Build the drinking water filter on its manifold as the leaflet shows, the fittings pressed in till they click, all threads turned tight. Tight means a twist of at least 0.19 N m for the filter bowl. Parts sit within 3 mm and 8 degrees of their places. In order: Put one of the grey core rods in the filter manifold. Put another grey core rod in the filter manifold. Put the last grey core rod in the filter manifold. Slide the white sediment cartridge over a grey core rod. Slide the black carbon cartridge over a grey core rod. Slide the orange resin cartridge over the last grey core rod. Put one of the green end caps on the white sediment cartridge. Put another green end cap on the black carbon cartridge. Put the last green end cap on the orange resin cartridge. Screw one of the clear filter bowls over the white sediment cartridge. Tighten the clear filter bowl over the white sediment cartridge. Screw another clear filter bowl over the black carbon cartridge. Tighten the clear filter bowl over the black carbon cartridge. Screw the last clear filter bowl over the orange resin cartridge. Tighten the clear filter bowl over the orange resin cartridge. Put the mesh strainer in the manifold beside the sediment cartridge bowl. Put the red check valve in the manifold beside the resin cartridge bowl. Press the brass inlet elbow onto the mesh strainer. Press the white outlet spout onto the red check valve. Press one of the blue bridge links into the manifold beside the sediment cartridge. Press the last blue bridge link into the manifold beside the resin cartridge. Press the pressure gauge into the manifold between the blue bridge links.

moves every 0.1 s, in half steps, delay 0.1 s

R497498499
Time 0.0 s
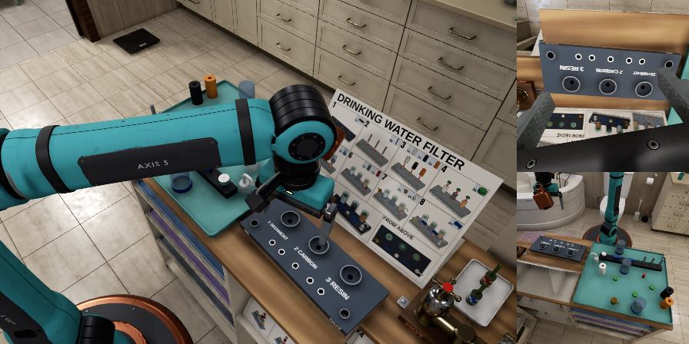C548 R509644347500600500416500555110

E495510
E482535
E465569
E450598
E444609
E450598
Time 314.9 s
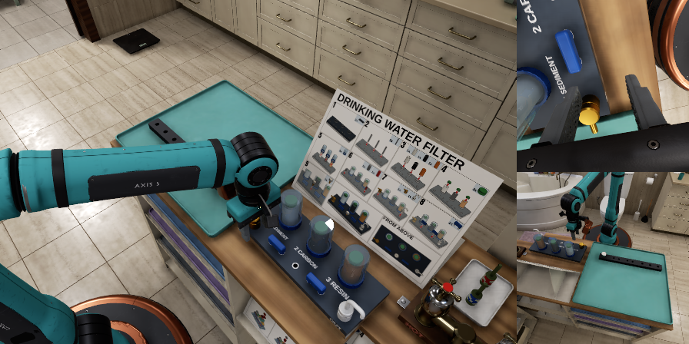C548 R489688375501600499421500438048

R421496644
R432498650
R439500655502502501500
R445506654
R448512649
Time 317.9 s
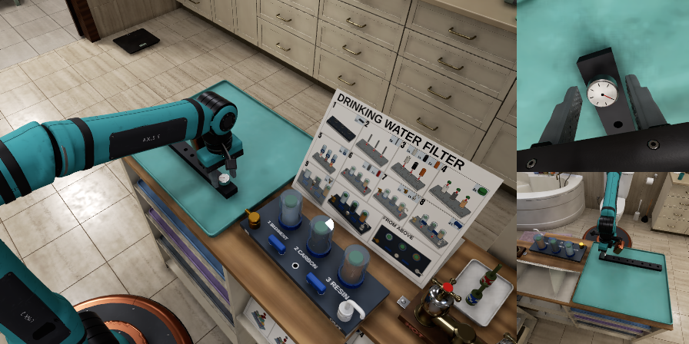C548 R469700422500600500420500440045

R498498499500500500490
R498492499500500500490
R498470499500500500490
R501442496
R504416481
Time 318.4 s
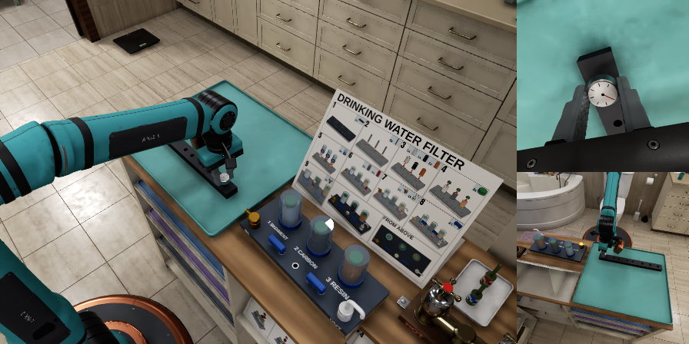C548 R469698422500600500420500440031

R510406457500502500500
R517412423
R524426391
R531448364500502500500
R536466350
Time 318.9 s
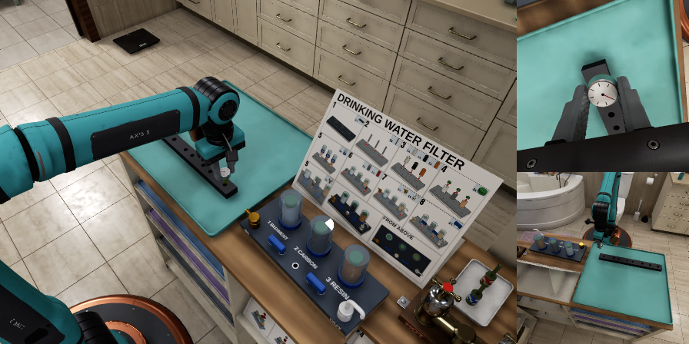C548 R471683411500600500419500441031

R545482344498502499500
R553492346498502499500
R572498354498504499500
R590498365
R609500379
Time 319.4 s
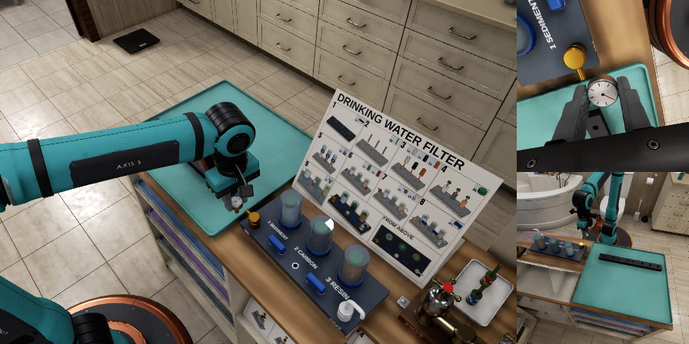C548 R481680384499600501419500442031

R623504389497502498500
R629512397
R628522404497502498500
R611538419498502499500
R589552435
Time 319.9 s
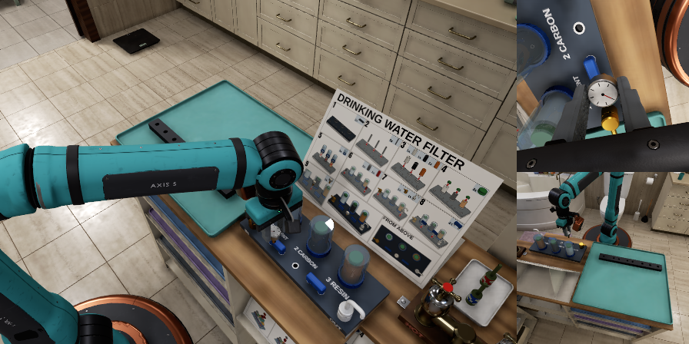C548 R503682365500600501418500443031

R558560458498502499500
R531560475
R512544489
hold
hold
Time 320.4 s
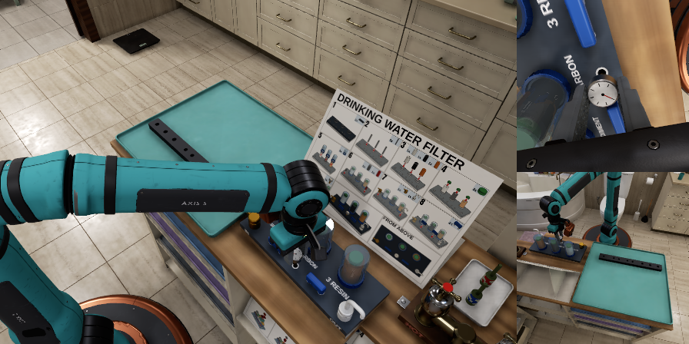C548 R513692358500600500417500444031

hold
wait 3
R499500502
R499504502
R499508502
R497510501
